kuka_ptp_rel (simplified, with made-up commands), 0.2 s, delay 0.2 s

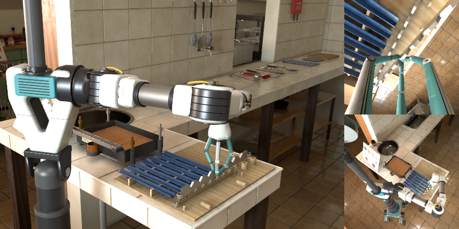R joints 80 119 -93 113 -91 76 -66, 223 -568 89, 3 -1 -100, -49 -87 0, 2, tips 0 -12 199, -1 3 196, -6 2 198. Torso joints 467. Base. Camera -1115 -669 743, 93 20 -31, 21 -98 2

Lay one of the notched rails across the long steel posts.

PTP_REL {A1 0.20, A2 -2.42, A3 5.50, A4 0.42, A5 1.68, A6 5.43, A7 0.27}
GRIP(10.5)
SET_torso({t1 -1.1})
